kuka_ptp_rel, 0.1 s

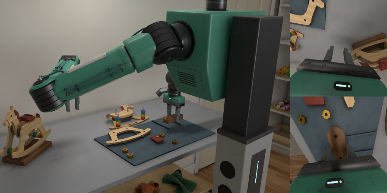R joints 50 40 -88 124 -129 87 -7, 371 -127 79, 0 0 -100, 100 1 0, 46. L joints 47 53 -53 102 67 -95 40, 561 333 176, 0 -1 -100, 1 100 -1, 34. Torso joints 721. Base. Camera -684 950 673, 73 -61 -31, -64 -77 2

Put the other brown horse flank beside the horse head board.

R: PTP_REL {A1 1.71, A2 -2.24, A3 1.20, A4 -3.98, A5 2.15, A6 0.25, A7 -2.17}
R: GRIP(37.3)
